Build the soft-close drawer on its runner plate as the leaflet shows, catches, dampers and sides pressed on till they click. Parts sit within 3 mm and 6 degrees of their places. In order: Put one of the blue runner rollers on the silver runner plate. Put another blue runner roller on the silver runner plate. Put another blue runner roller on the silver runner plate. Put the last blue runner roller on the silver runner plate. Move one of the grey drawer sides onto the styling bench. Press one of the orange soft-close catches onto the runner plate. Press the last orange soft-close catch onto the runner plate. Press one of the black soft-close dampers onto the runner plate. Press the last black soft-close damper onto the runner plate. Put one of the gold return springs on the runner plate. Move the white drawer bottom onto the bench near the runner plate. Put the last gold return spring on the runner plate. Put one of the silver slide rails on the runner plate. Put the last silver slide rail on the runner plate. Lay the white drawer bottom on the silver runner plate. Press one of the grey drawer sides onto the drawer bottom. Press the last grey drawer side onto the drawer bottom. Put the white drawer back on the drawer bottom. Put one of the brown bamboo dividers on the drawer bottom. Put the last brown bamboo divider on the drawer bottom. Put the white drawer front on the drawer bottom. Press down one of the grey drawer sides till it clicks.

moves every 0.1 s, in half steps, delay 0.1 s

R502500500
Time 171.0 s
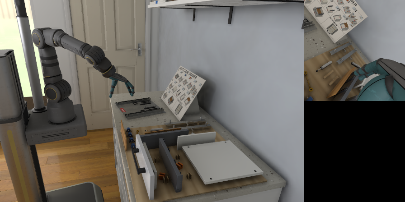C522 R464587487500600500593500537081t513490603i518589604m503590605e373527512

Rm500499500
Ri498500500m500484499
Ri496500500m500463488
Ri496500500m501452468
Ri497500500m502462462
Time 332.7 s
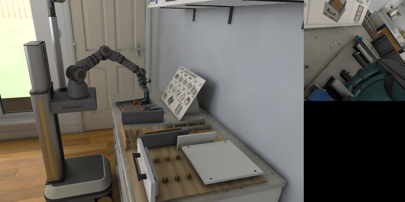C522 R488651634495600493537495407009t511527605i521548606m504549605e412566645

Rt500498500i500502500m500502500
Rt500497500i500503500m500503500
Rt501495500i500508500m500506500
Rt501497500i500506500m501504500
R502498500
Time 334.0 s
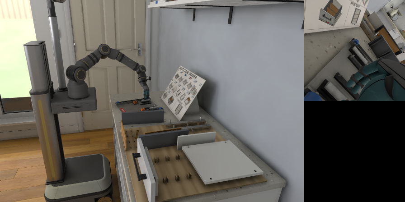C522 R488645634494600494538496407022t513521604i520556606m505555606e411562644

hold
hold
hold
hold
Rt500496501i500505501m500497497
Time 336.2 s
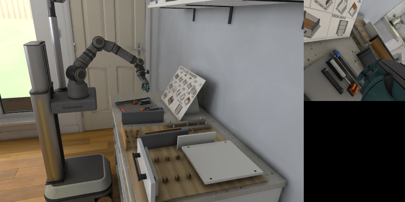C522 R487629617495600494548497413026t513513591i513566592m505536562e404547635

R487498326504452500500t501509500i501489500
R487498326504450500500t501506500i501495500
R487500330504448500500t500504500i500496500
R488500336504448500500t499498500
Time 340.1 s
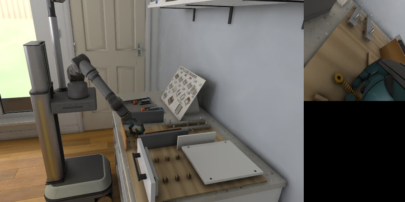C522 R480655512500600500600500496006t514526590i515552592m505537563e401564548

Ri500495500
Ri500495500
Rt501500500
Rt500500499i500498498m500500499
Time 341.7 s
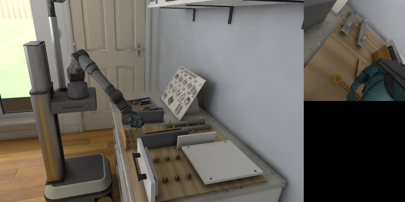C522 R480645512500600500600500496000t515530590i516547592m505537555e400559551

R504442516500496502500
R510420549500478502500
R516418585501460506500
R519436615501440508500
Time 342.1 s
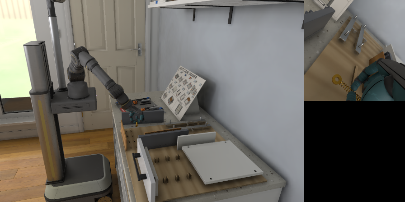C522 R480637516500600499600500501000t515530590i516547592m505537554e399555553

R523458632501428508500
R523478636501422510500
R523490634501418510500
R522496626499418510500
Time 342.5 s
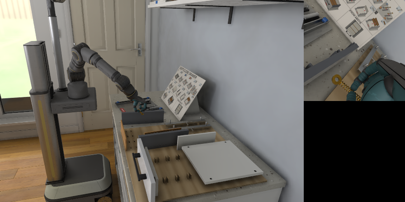C522 R484631535496600499593505537000t515530590i516547592m505537554e400551557

R522498622499416508500
R519500619497418508500
R519500617497418508500
R519500615495418509500
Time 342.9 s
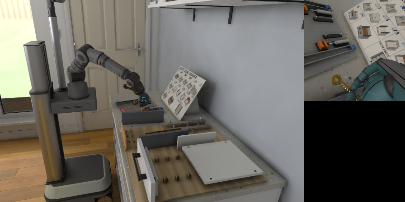C522 R487630554492600494568509573000t515530590i516547592m505537554e406553559

R519500615495418507500
R519500617495418507500
R520500621492418505500
R520500625492418505500
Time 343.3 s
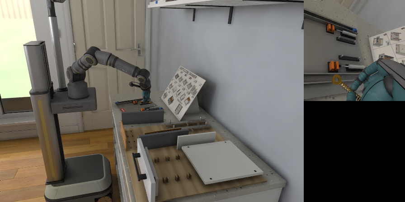C522 R490630571492599488529514595000t515530590i516547592m505537554e414557564

R518506629492418505500
R519520637492420503500
R519538637492424501500
R517562619492436501500
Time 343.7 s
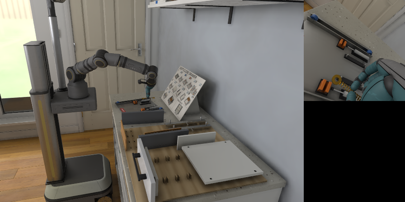C522 R493632591497598482486518597000t515530590i516546592m505537554e424562572

R512582591494452501500
R508588555496470500500
R503580530
R501554512
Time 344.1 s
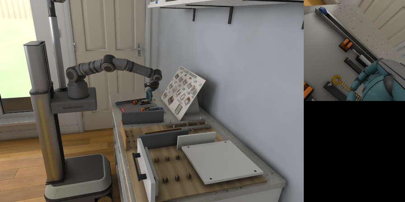C522 R495644605502598478462521590000t515530590i516547592m505537554e432571582

R500530504
hold
hold
hold
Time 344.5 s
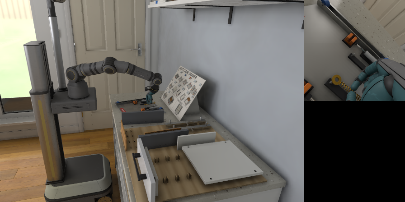C522 R496649606502598478461521589000t515530590i516546592m505537554e434575583

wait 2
R500504498502504500500
R498508496502506500500
R498512496502508502500
R500512498
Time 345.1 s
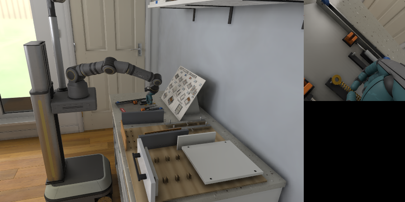C522 R495650605502598479462520590000t515530590i516546592m505537554e434575583

R500512500
R500512500500500500500
R500512500
R500512500
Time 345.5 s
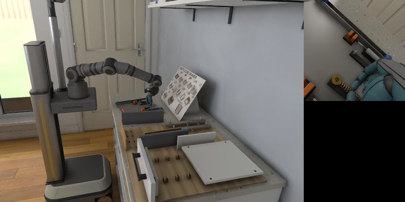C522 R495652605501598479464520591000t515530590i516546592m505537554e434576582

R500512500
R500512500
R500510500
hold
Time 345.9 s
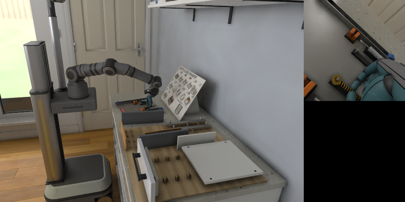C522 R495654605501598479463520591000t515530590i516546592m505537554e434577582

hold
Rt501504498m500501500
hold
hold
Rt501502499i500498499
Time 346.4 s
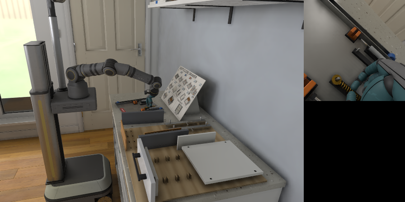C522 R495655605501598479463520591000t515530590i516547592m505538554e435577582

Rt500501500i500499500
Rt500499500i500501500m500499500
Rt500498500i500502500
Rt500497500i500503500
Rt500497500i500503500
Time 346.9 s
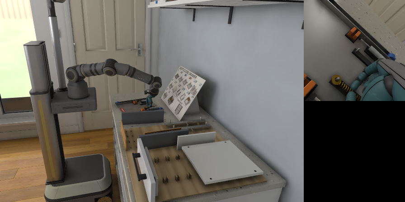C522 R495655605501598479463520591000t515529590i516548592m505537554e434577582

Ri500504500m500500502
Rt500499500i499503500m500500504
hold
Rm500500504
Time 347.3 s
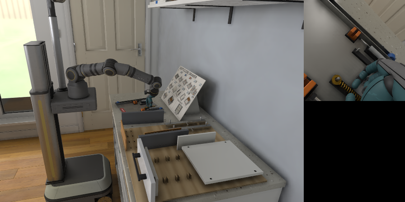C522 R495655605501598479463520591005t515527590i516552592m505537556e434577582

R500494500m500500504
R500482500m500499503
R500468500m500500502
R500452500m500500501
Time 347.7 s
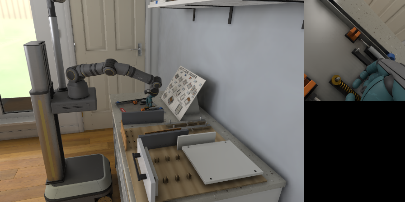C522 R495654605501598479463520591005t515527590i515552592m505536561e434577582

R500448500m500501501
R500460500
hold
hold
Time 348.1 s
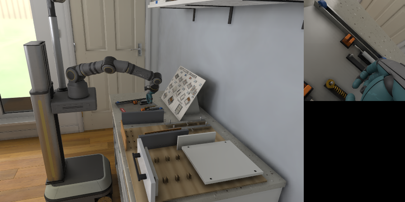C522 R495647605501598479464520591005t515527590i515552592m505536562e433573582

hold
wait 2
Rt500499502i500502503m500500502
Rt500490510i498512511m499502515
Rt500476514i499525513m498517534
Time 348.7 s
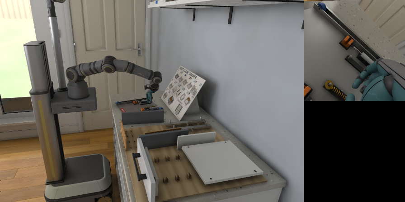C522 R495646605501598479463520591006t515526591i515553593m505537562e433573582

Rt499468511i501530509m497537540
Ri502523502m499546529
Rt498483500i504513499m500536512
Rm501523501
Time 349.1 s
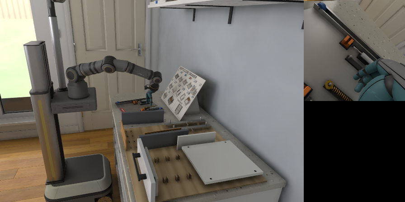C522 R495646605501598479463520591065t514498605i514584606m503566604e433573582

Rt499496499i503503499
hold
hold
Rm500501500
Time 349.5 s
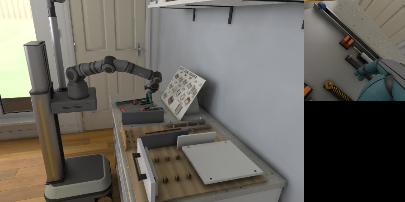C522 R495646605501598479463520591081t512490603i518589604m504589605e433573582

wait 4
R500476500t500501500i500495501m500498500
R500450500t500507501i500489501m500492500
R500420500t500512501i500484501m500488500
R500402498t500515501i500487500m500488500
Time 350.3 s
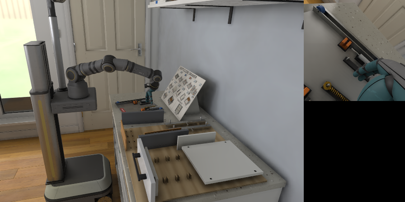C522 R495642605501598479463520591078t513493604i518582605m504585605e433572582

R500396500t500513500i500487500m500488500
R500400500t500512500i500494500m500488500
R498428500t500505500i500495500m500495500
Rt500505500m500495500
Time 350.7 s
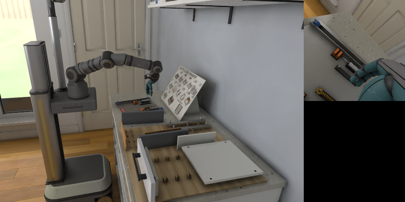C522 R495627605501598479464520591048t513509604i518568605m504570605e431566583

Ri500497500m499500500
Rt500507500i500495500m500498500
R500498500t500501500i500499500
Ri500501500m500498500
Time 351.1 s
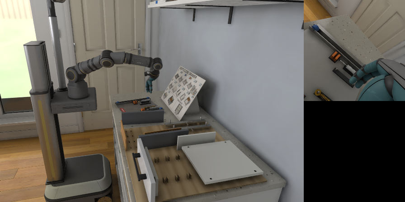C522 R495623605501598479463520591040t513514605i518565605m503568605e430564584

hold
B500496500
B500489500
B500481500
B500473499
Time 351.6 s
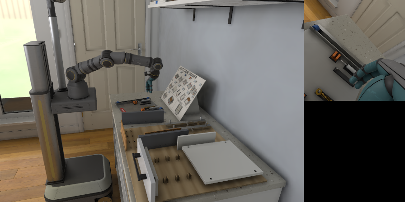C522 R496623604501598479463520591042t512512605i518566605m503567605e431564582

B500466499
B500459499
B500452499
B500446499
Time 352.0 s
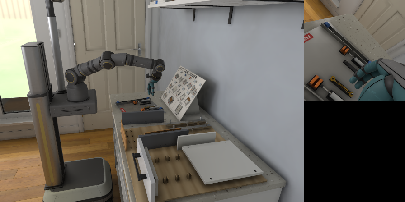C522 R499623590501598479464520591042t512512605i518566605m503567605e434564569

B500441499
B500436499
B500432499
B500429499
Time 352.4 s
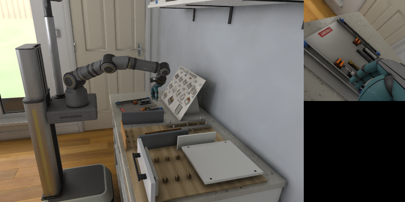C522 R506623567501598479464520591042t512512605i518566605m503567605e440564545

B500427499
B500425499
B500425499
B500426499
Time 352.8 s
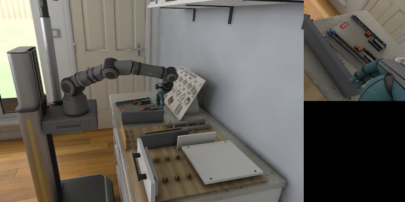C522 R513623537501598479464520591042t512512605i518566605m503567605e448564516

B500427499
B500429499
B500432498
B500437498
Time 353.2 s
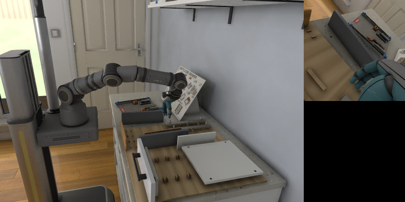C522 R521623507501598479464520591042t512512605i518566605m503567605e456564486

B500441499
B500446500
B500452499
B500460499
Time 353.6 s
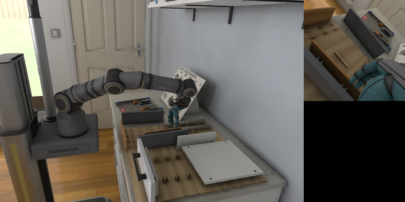C522 R528623482501598479465520591042t512512605i518566605m503567605e462564462

B500467499
B500474500
B500481500
B500489500
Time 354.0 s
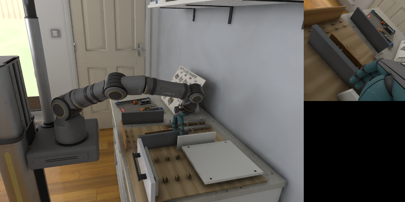C522 R531623467501598479465520592042t512512605i518566605m503567605e466564447

hold
hold
hold
hold
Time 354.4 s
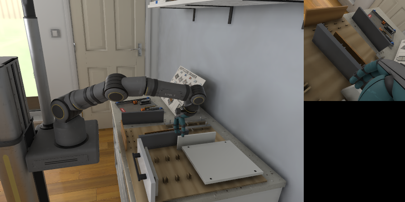C522 R532623465501598479465520592042t512512605i518566605m503567605e466564445

hold
R497484506498514504500
R494470515497528510500
R491466523494546517500
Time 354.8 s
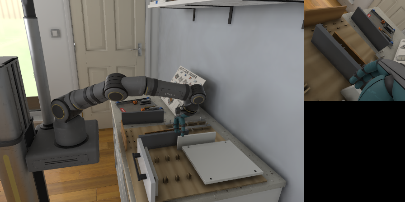C522 R532622465499598479468520592042t512512605i518566605m503567605e466564445

R487470528492560521500
R485480530491570525500
R485486530491574527500
R487492530491578529500
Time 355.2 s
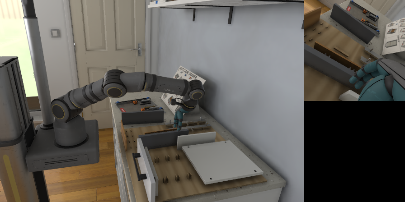C522 R529618470481596478495522597042t512512605i518566605m503567605e465561446

R487496530493578529500
R491498529493578529500
R491500527493578529500
R495500525495578529500
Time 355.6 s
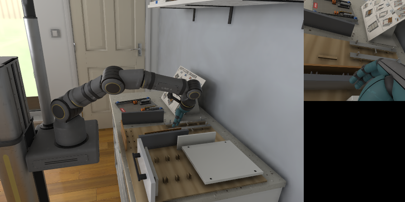C522 R526617474459590486531528591042t512512605i518566605m503567605e463558447

R496502523495580529500
R498502518495580529500
R500504516495580529500
R502504514497578528500
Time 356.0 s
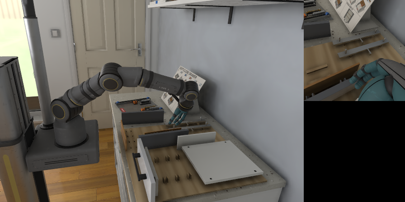C522 R525617479443582505560538570042t512512605i518566605m503567605e462555448

R505506509499578528500
R507506507499580526500
R511508505499580526500
R512508503499580526500
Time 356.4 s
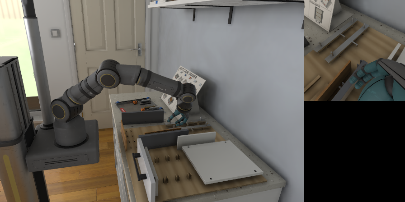C522 R526618481439573529578549540042t512512605i518566605m503567605e460552449

R514508498501580526500
R515510492501580526500
R515510490503580526500
R517510486505580526500
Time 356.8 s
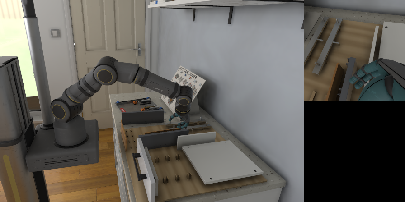C522 R528619482447565554580560506042t512512605i518566605m503567605e457550449

R518510482505580524500
R520512478505580524500
R521512473507580523500
R521514470507580523500
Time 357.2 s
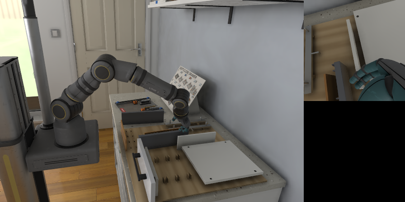C522 R532621480467558575567570476042t512512605i518566605m503567605e455547450

R519514468508580521500
R518514464508580521500
R517514458510582519500
R517514454510582519500
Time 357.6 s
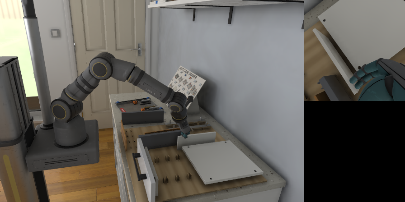C522 R536623475495551586543579455042t512512605i518566605m503567605e454545451

R515514450512582517500
R512516446512580517500
R512518442512582515500
R509518441514582515500
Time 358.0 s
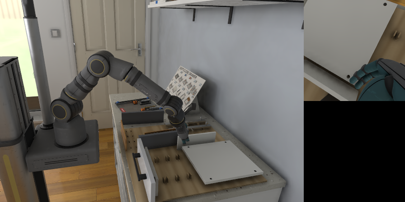C522 R539625467528547584513584448042t512512605i518566605m503567605e452544452

R505520439516582514500
R503520435515582512500
R501520434515580510500
R496522432517580510500
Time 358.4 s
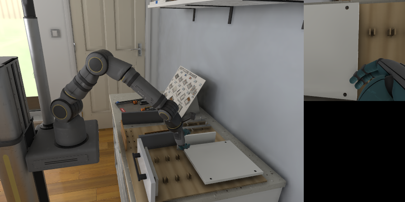C522 R541628457558544568485588456042t512512605i518566605m503567605e451542453

R494524432517580508500
R491526435517574506500
R489530439515568504500
R488534449512556503500
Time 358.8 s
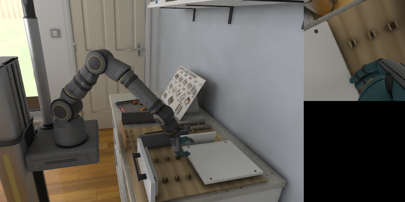C522 R541632446580542543467591474042t512512605i518566605m503567605e450542454

R489538457510546503500
R493530473508530501500
hold
hold
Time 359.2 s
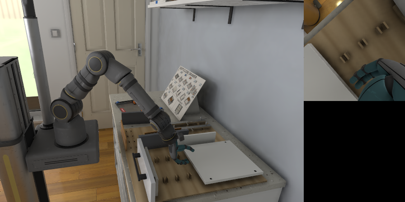C522 R539637439588540526461591488042t512512605i518566605m503567605e451543453

hold
hold
R500500500
Rt500499500m500497500
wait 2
Rm500497500
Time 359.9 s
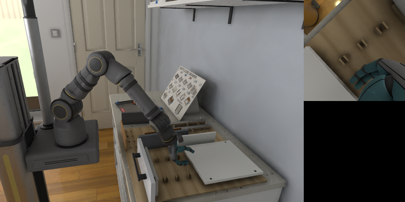C522 R539637439588540525461592489041t512512605i518566605m503564605e451543453

hold
Rm500497500
hold
Rm500499500
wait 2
R507520505500502502500e509510493
R513538511500504502500
R524550515
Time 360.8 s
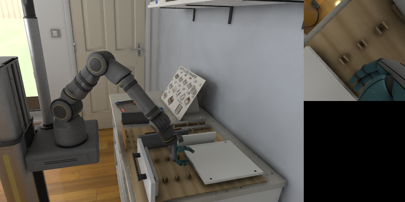C522 R539638439588540524461591489040t512511605i518566605m503561605e452543453

R534548518500504500500
R548534519
R559520520
R558508518
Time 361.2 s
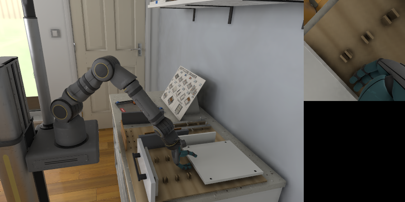C522 R544645441588541523460591490040t512511605i518566605m503561605e457549452

R552502514
R535500508
R519500506
hold
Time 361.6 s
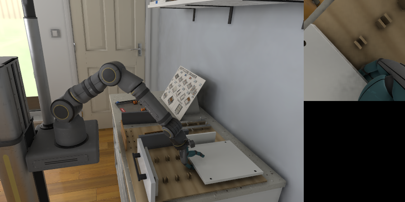C522 R552646444588541523460591490040t512511605i518566605m503561605e462554455

hold
hold
R498494498501500492500t500503500i500497500m500497500
R498492498504500485500t500505500i500495500m500495500
